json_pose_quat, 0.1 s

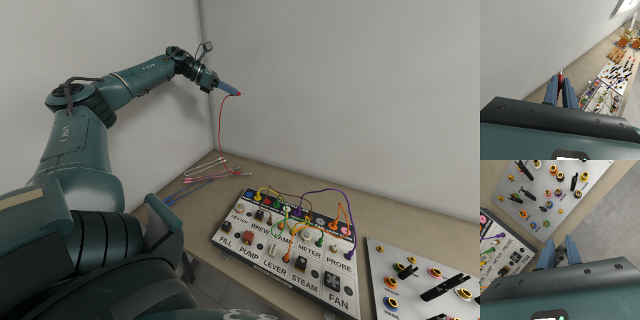R 350 -228 187, 24 -10 -97, -40 -92 0, 22. L 561 478 412, 66 -59 -47, -66 -75 0, 11. Base. Head 40 34. Camera 97 57 536, 63 53 -56, 64 -76 0
{"right": {"position": [0.350, -0.228, 0.187], "rotation": [0.024, 0.971, -0.202, 0.129], "gripper": 0.022}, "left": {"position": [0.561, 0.478, 0.412], "rotation": [0.182, 0.800, -0.305, 0.483], "gripper": 0.011}, "base": [0.000, 0.000, 0.000], "head": [0.700, 0.600]}

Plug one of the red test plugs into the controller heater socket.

{"right": {"position": [0.350, -0.229, 0.186]}, "left": {"position": [0.527, 0.487, 0.459], "rotation": [0.165, 0.827, -0.319, 0.432], "gripper": 0.000}}
